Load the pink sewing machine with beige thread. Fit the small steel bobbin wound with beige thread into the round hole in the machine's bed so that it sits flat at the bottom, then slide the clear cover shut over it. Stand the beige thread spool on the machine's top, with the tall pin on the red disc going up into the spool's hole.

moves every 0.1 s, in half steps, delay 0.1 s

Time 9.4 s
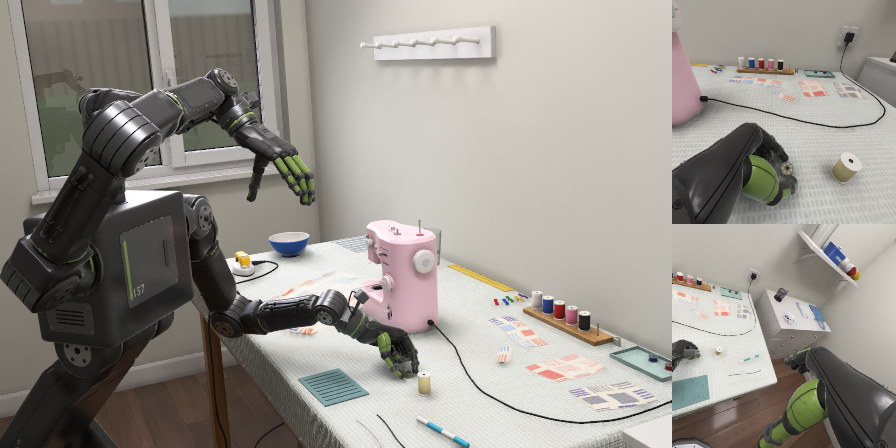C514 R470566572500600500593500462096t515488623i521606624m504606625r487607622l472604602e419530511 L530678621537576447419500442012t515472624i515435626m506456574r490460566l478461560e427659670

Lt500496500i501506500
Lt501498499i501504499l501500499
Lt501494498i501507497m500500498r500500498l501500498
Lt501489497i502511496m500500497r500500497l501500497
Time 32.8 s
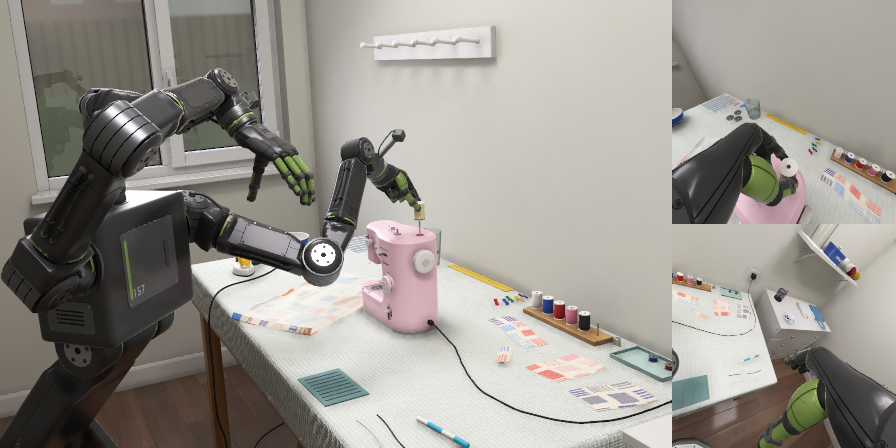C514 R470566572500600500593500462096t515488623i521606624m504606625r487607622l472604602e419530511 L546600692556582486476500403013t515474624i516437625m506454562r490457556l478458551e485615629

L499496501
hold
L497500500
L496500498
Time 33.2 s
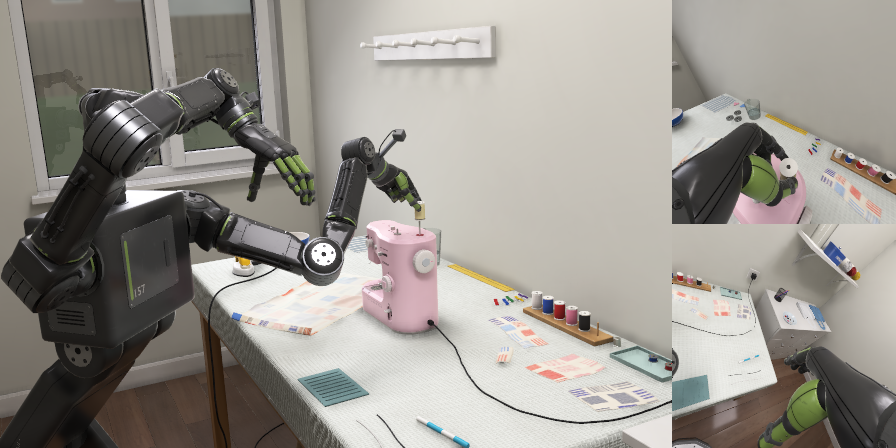C514 R470566572500600500593500462096t515488623i521606624m504606625r487607622l472604602e419530511 L546600692556582486476500403013t515474624i516437625m506454562r490457556l478458551e485615629

L496502498
hold
L499496499
hold
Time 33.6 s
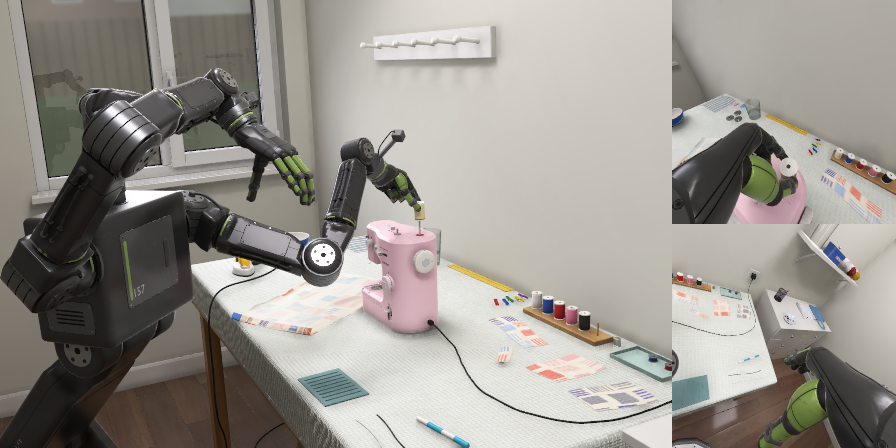C514 R470566572500600500592500462096t515488623i521606624m504606625r487607622l472604602e419530511 L546600692556582486476500403013t515473624i516437625m506454562r490457556l478458551e485616629

hold
L496498498
hold
hold
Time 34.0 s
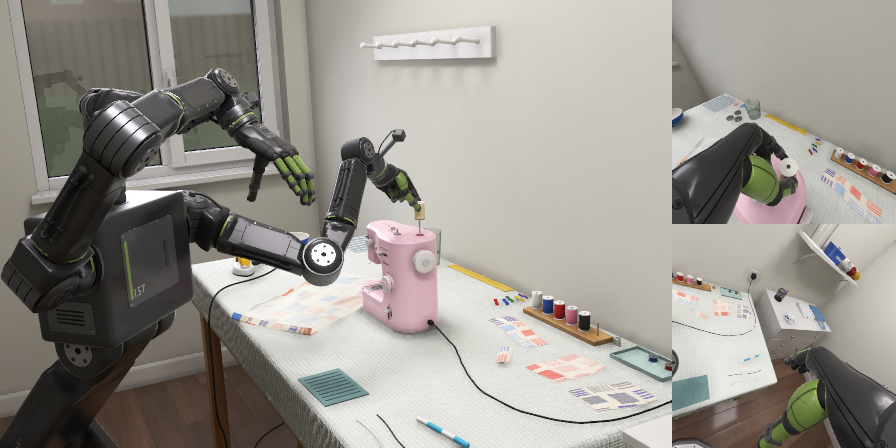C514 R470566572500600500593500462096t515488623i521606624m504606625r487607622l472604602e419530511 L546600692556582486476500403013t515473624i516437625m506454562r490457556l478458551e485615629

hold
L499496499
L499494499
L497494497
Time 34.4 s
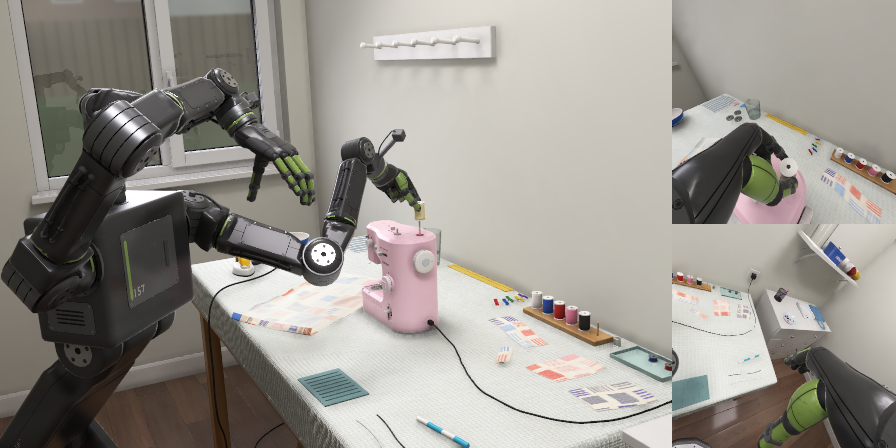C514 R470566572500600500593500462096t515488623i521606624m504606625r487607622l472604602e419530511 L546600692556582486476500403013t515473624i515437625m506454562r490457556l478458551e485615629

hold
L497498497
L497500497500502500500
hold
L497500500
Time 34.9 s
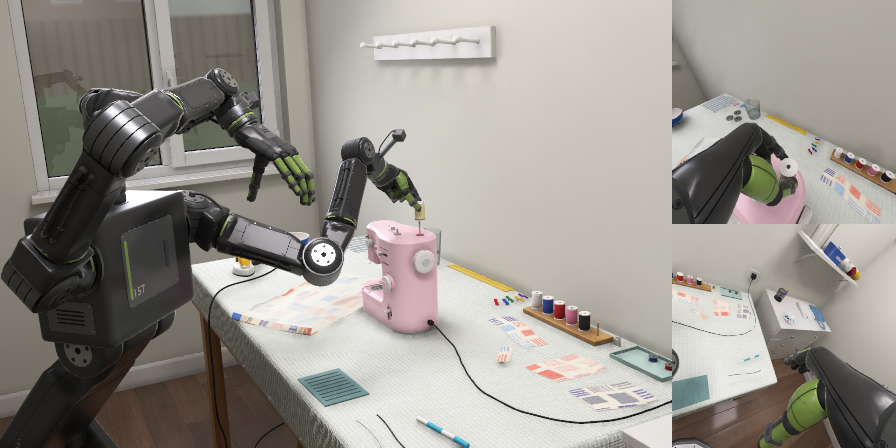C514 R470566572500600500593500462096t515488623i521606624m504606625r487607622l472604602e419530511 L546600692556582486475500403013t515473624i515437625m506454562r490457556l478458551e485615629

L499502499
L499502499
L497498500
hold
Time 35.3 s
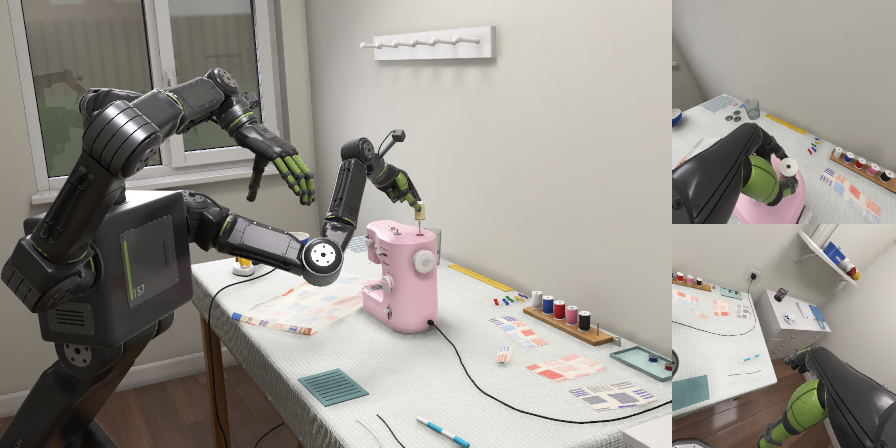C514 R470566572500600500592500462096t515488623i521606624m504606625r487607622l472604602e419530511 L546600692556582486475500403013t515473624i516437625m506454562r490457556l478458551e485616629

L499498499
hold
hold
hold
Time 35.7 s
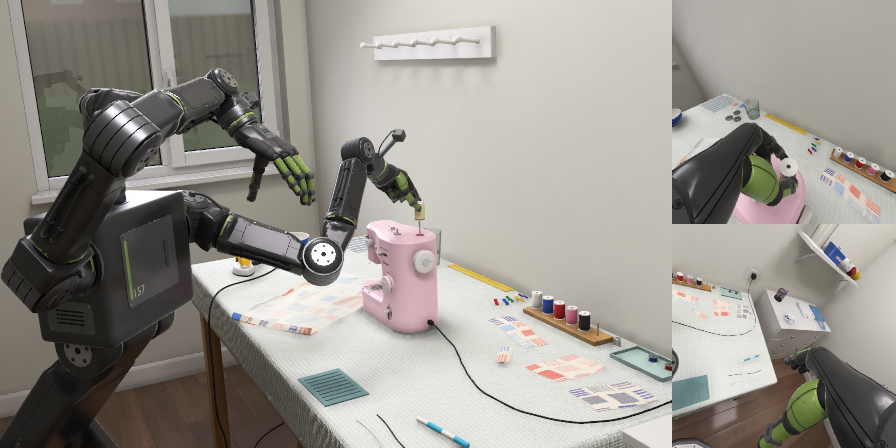C514 R470566572500600500593500462096t515488623i521606624m504606625r487607622l472604602e419530511 L546600692556582485475500403013t515473624i515437625m506454562r490457556l478458551e485615629

hold
L497496497500498500500
hold
L496496498
L493496501
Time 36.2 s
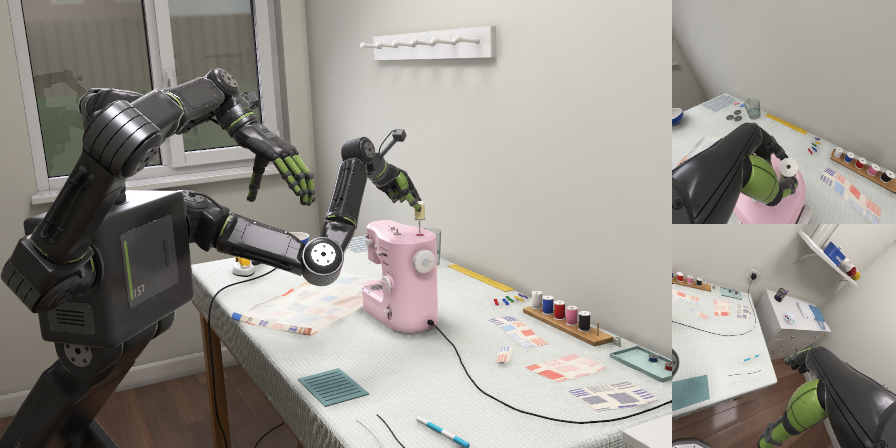C514 R470566572500600500593500462096t515488623i521606624m504606625r487607622l472604602e419530511 L546600692556582486476499403013t515473624i515437625m506454562r490457556l478458551e485615629

L493498501
L496500501
L497500500
L499502499
